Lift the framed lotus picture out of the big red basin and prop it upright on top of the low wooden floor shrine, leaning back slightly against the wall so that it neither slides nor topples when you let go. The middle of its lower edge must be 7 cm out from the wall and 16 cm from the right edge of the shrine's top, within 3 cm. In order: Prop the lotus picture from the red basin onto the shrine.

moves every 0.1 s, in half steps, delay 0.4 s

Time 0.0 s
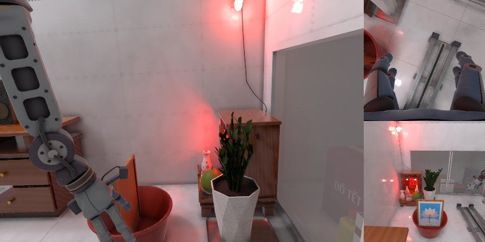C513 R461590362541590518536502407126t518426647i518574647m482574647r482426647e411442348

hold
B500500503
B502500511
B504500522
B506500533
B507500543
B509499553
B510499562
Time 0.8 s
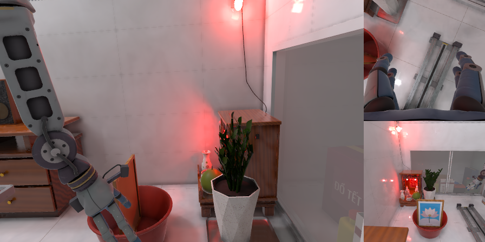C513 R461590366540590518538502408126t518426647i518574647m482574647r482426647e412442349

B512499569
B513498574
B514496578
B514496582
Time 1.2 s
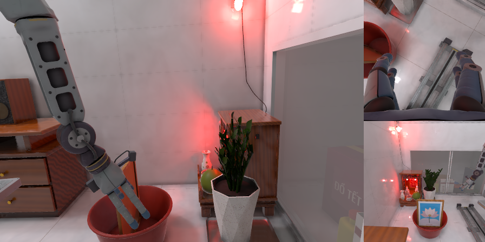C513 R460590391538590523550502413126t518426647i518574647m482574647r482426647e413442366

B514495583
B513494583
B513494580
B512494577
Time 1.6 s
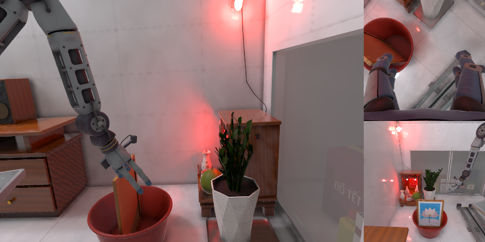C513 R452590425533590530565502424126t518426647i518574647m482574647r482426647e410442395

B510493572
B509493566
B508494559
B506494550
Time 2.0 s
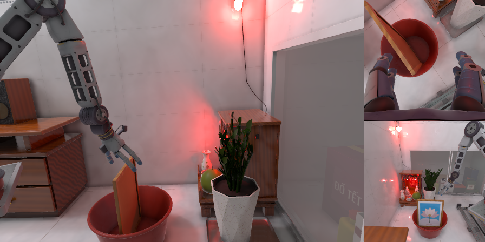C513 R432590468524590537583502444126t518426647i518574647m482574647r482426647e400442425

B504495539
B503497528
B502498518
hold
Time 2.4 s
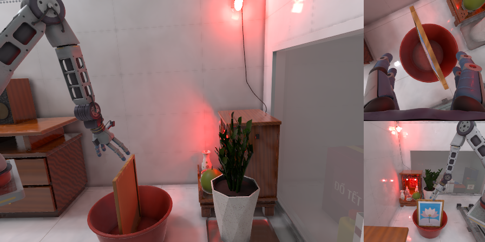C513 R411590493516590541592501460126t518426647i518574647m482574647r482426647e387442446

hold
hold
hold
hold
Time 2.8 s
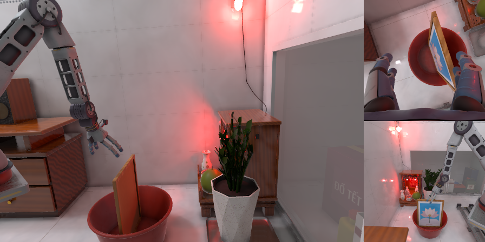C513 R401590501513590542594502467126t518426647i518574647m482574647r482426647e380442454

R504502500498500494500t500504500i500496500m500496500r500504500
R510504498496502488500t500507500i500493500m500493500r500507500
R514502496496504482500t500510500i500491500m500491500r500509500
R518500494494506480500t500510500i500490500m500490500r500510500
R520498492492506478500t500508500i500490500m500490500r500510500
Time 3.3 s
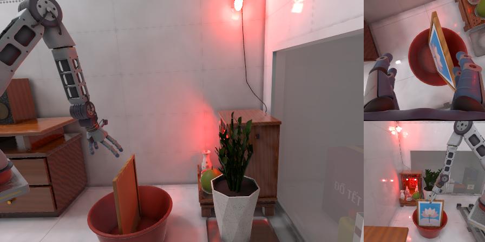C513 R401590501513590542594502467126t518426647i518574647m482574647r482426647e380442454

R522496492488506480500t500506500i500489500m500489500r500511500
R524494488484506484500t500505500i500489500m500489500r500511500
R524494490482504490500t500506500i500489500m500489500r500511500
R522498492482496502500t500507500i500489500m500489500r500511500
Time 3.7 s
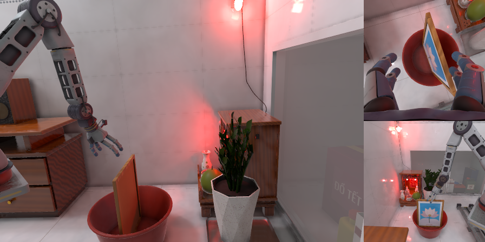C513 R404590500524589539593490465110t518437647i518563647m482563647r482437647e378443456

R522500498484488514500t500508500i500489500m500489500r500511500
R524498500488482524500t500508500i500489500m500489500r500511500
R524496498492480528500t500508500i500489500m500489500r500511500
R526494488494478528500t500508500i500495500m500495500r500505500
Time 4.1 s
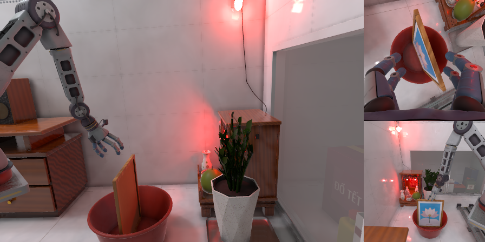C513 R409589498535589529590476464089t518445647i518550647m482550647r482450647e375442457

R528492482498478528500t500508500i500495500m500495500r500505500
R530492480506478526500t500509500
R530494480512480524500t500505500
R526500490516486516500t500505500
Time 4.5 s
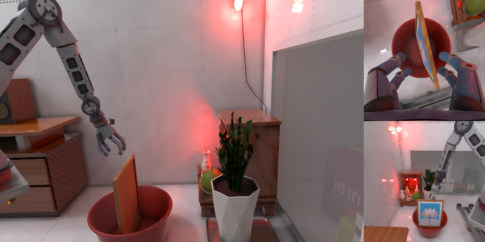C513 R413589497519595524596487476065t518455647i518537647m482537647r482463647e381442453

R522508500518492504500t500504499i500493499m500493499r500507499
R516522500514496494500t500502500i500499500m500499500r500501500
R510530494506498488500t500501500i500501500m500501500r500499500
R504532490500500488500
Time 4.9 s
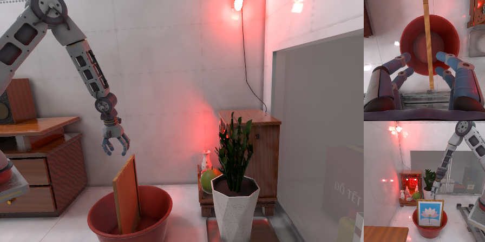C513 R418588494497596528599506491051t518465647i518532647m482532647r482468647e390443446

R498528488496500490500
R498518492
hold
hold
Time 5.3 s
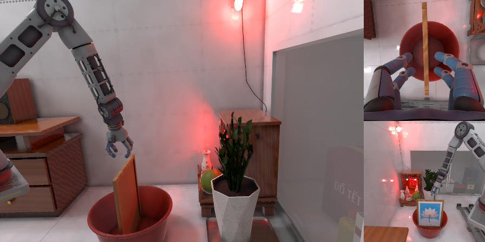C513 R422591493497593536600505495045t518468647i518530647m482530647r482470647e396446445

hold
R500516506t500504500i500496500m500496500r500504500
R500534514t500505500i500495500m500495500r500505500
R500550520t500505500i500495500m500495500r500505500
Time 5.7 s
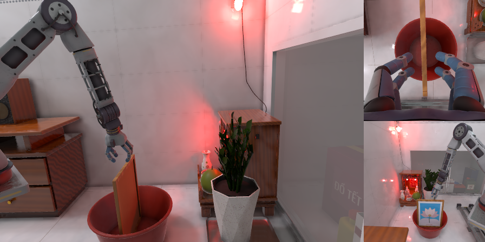C513 R422595492501594535600500495047t518469647i518531647m482531647r482469647e397448447

R500554524t500505500i500495500m500495500r500506500
R500558526t500505500i500495500m500495500r500505500
R500556524t500505500i500494500m500494500r500506500
R500546520t500505500i500494500m500494500r500506500
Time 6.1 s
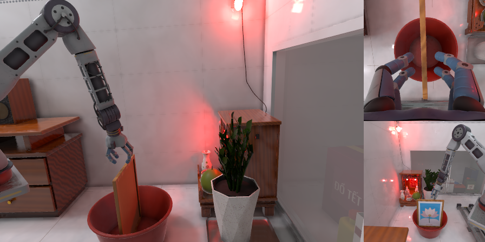C513 R422598493501594535600500495041t518472647i518529647m482529647r482471647e398450450

R500534514t500505500i500494500m500494500r500506500
R502518508t500505500i500494500m500494500r500506500
Rt500505500i500494500m500494500r500506500
Rt500505500i500494500m500494500r500506500
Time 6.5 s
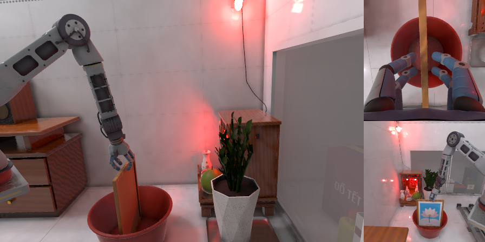C513 R422610498501594535600500495028t518478647i518523647m482523647r482478647e403460457

Rt500505500i500494500m500494500r500506500
Rt500500499i500499500m500494500r500506500
Rt500500499i500500499m500494500r500506500
Rm500494499r500506499
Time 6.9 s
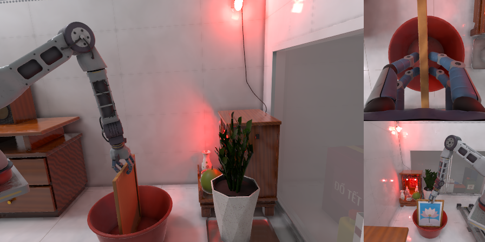C513 R422615500501594535600500495015t518484647i518516647m482516647r482485647e404465460

Rt500508497i500487495m500491495r500509495
Rt500520491i500470486m500476485r500525485
Rt500529484i500458473m500464473r500538472
Rt500530482i500457470m500462471r500540469
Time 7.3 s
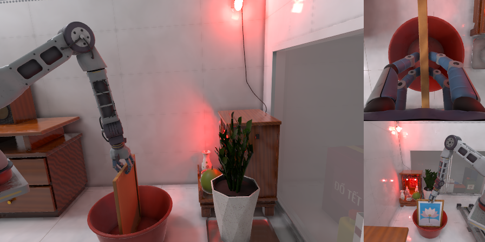C513 R422615500501594535600500495014t518485647i518515648m482509647r482491647e404464460

Ri500457471m500463473r500539471
Rr500538472
Rt500529483
hold
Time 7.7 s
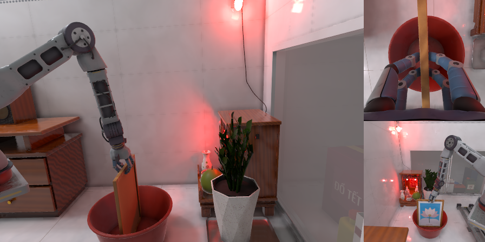C513 R422615500501594535600500495009t518487646i518513647m482506645r482493646e404465460

hold
hold
hold
R500496498
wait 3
R498494500
R500488500e498486502
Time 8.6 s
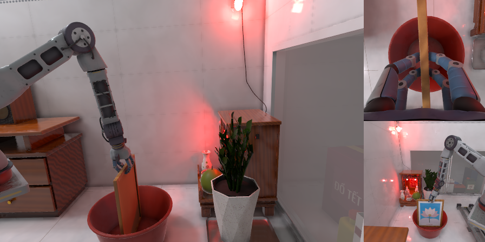C513 R422615500501594535600500495009t518488646i518513646m482506645r482494646e405465460

R500478500e500476504
R500468500e502466506
R500456500i500457470m500464474e502454504
R500446500e500446502
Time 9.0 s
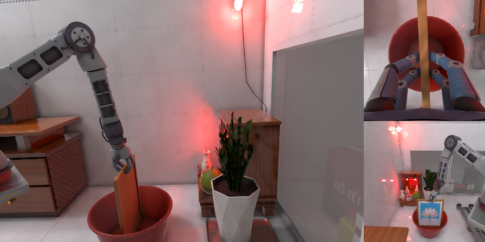C513 R422614500501594535600500495009t518488646i518513646m482506645r482494646e404465460

R500440500e498440500
R500444498e500444500
R500452498e502450502
R500456498e502454504
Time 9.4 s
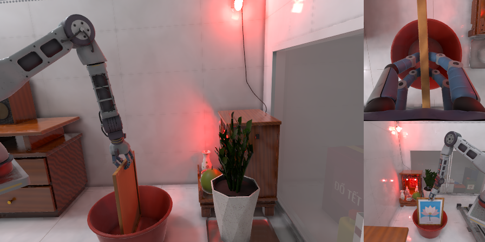C513 R422607500501594535600500495009t518488646i518513646m482506645r482494646e405458461

R500454500e502454504
R500452500e500450502
R500456500e500454502
R498458498e500456502
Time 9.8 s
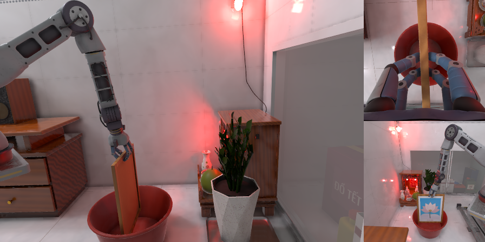C513 R422597500501594535600500495009t518488646i518513646m482506645r482494646e405447461

R498454498t500530482i500456469m500464475r500537473e500454500
R500454498e500454500
R500454500e498454500
R500456500e498456500
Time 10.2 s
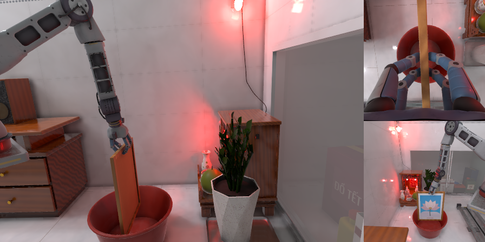C513 R422588500502594535600500495009t518488646i518513646m482506645r482494646e406438462

R498454500e496454498
R500458498e498458498
R500456498e496458498
R500456498e496456498
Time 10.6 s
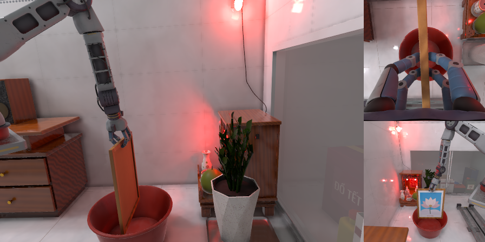C513 R422579500501594535600500495009t518488646i518513646m482506645r482494646e406429462

R498456500e496456498
R500458500e496458498
R500456500e494456496
R500456498e494456494
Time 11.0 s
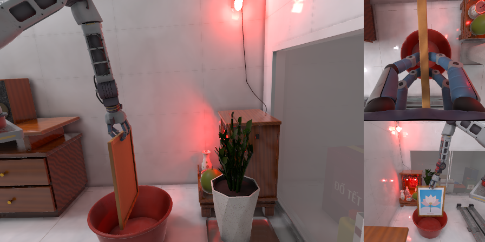C513 R422570500501594535600500495009t518488646i518513646m482506645r482494646e406421462

R500458498e494458496
R500460500m500465476r500537474e496462498
R500468500e498468500
R500478500e498478500
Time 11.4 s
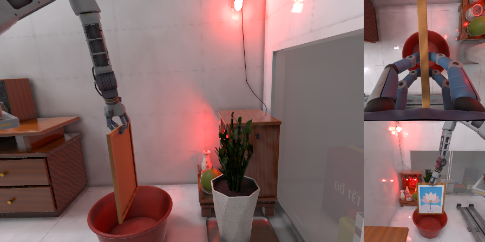C513 R422562500501594535600500495009t518488646i518513646m482506645r482494646e405412461

hold
hold
hold
hold
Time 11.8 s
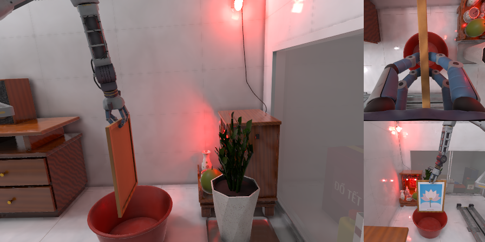C513 R422555500501594535600500495009t518488646i518513646m482506645r482494646e405405461

hold
R500478500
R500458502
R500438508t501530481i500456467
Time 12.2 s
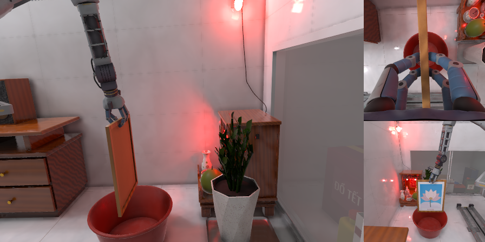C513 R422555500501594535600500495009t518488646i518513646m482506645r482494646e405404461

R500428514
R500424518
R500428520
R500432522
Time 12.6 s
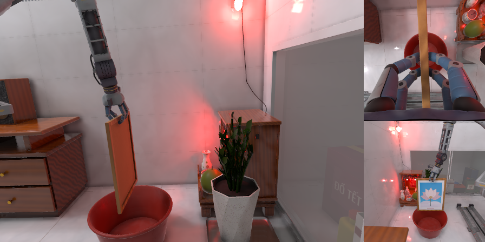C513 R422549500501594535600500495009t518488646i518513646m482506645r482494646e403401459

R500432526
R500430530t500530481m500466477
R500424536
R500416542498500498500
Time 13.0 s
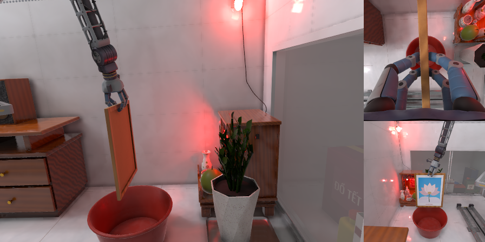C513 R422535504501594535600500495009t519488646i518513646m482506645r482494646e396391454

R500410550
R500408556500500500500
R502408560
R500408562
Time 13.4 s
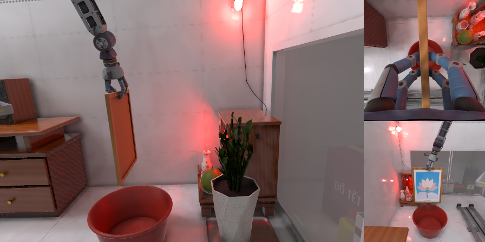C513 R422520511501594535600500495009t519488645i518513646m482506645r482494646e388383450

R502408564
R503410568
R503412570r500536475
R501416572
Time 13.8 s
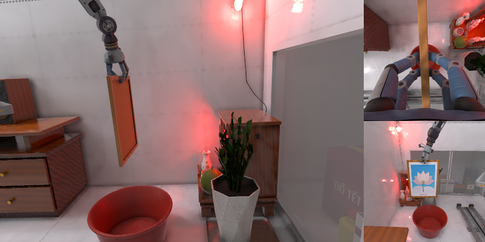C513 R422502523502594534600500496009t519488645i518513646m482506645r482494646e381377447

R501418574
R501420578
R501422580
R501428584
